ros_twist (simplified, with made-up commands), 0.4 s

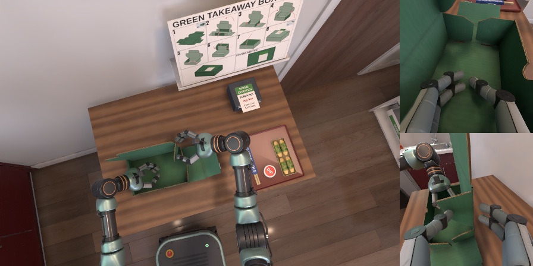R 655 -100 165, 16 84 -52, 98 -19 0, 46, tips 0 -33 145, 12 31 146, -12 30 146. L 595 24 25, 14 -70 -70, -98 -18 -2, 6, tips 0 13 145, 12 -12 147, -12 -9 145. Base. Camera 491 -146 1147, 21 -4 -98, -20 -98 0

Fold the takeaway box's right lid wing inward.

right_twist: {linear: {x: 0.013, y: 0.076, z: 0.005}, angular: {x: -0.01, y: 0.00, z: 0.19}}
right_gripper: {position: 0.025}
right_thumb: {thumb_x: 0.000, thumb_y: 0.034, thumb_z: -0.009}
right_index: {index_x: 0.000, index_y: -0.020, index_z: -0.004}
right_middle: {middle_x: 0.000, middle_y: -0.021, middle_z: -0.004}
left_twist: {linear: {x: 0.000, y: 0.001, z: 0.000}, angular: {x: 0.00, y: 0.00, z: 0.00}}
left_gripper: {position: 0.015}
left_thumb: {thumb_x: 0.000, thumb_y: 0.000, thumb_z: 0.000}
left_index: {index_x: 0.000, index_y: 0.000, index_z: 0.000}
left_middle: {middle_x: 0.000, middle_y: -0.009, middle_z: 0.002}
cmd_vel: {linear: {x: 0.000, y: 0.000}, angular: {z: 0.000}}
